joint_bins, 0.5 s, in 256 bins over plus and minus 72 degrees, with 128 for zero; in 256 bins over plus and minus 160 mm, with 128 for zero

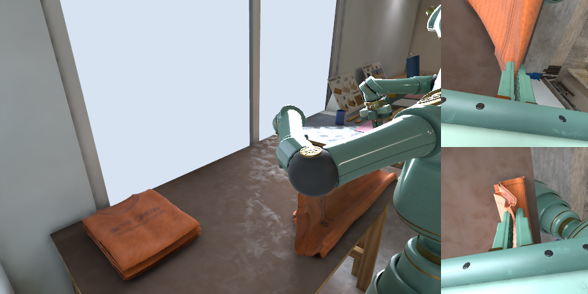R joints 69 68 -69 123 140 -129 11, 318 -307 192, -31 -1 -95, -95 -1 31, 7. L joints 68 67 -68 123 142 -130 12, 319 304 194, -32 -1 -95, -95 0 32, 4. Torso joints 361. Base. Camera -24 945 632, 68 -62 -39, -69 -73 -5

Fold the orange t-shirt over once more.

143 136 123 140 153 119 142 12 143 136 123 140 152 120 142 0 128 128 128 128
